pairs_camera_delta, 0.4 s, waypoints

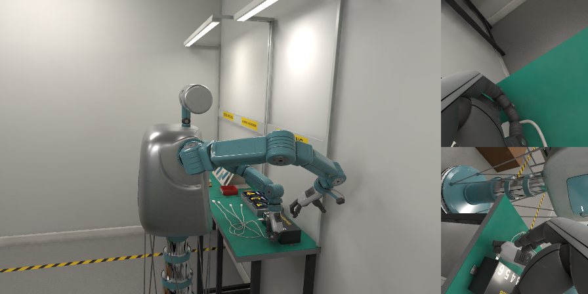R 358 265 1264, 25 71 65, -97 17 18, 96, tips 15 -12 123, 21 106 124, 4 106 125. L 225 423 1441, -23 84 49, -37 -54 75, 0, tips 17 -39 106, 20 -53 108, 6 -45 64. Base. Camera 706, 2 -98 -19

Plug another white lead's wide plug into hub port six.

R: position x=+0 y=+0 z=+0 | L: position x=+9 y=-3 z=+3 rotation rx=+0.0 ry=+0.0 rz=-0.1 thumb thumb_x=+2 thumb_y=-10 thumb_z=-5 index index_x=+1 index_y=+10 index_z=-6 middle middle_x=+0 middle_y=+0 middle_z=+0 | base forward=+0 left=+0 turn_left=+0.0
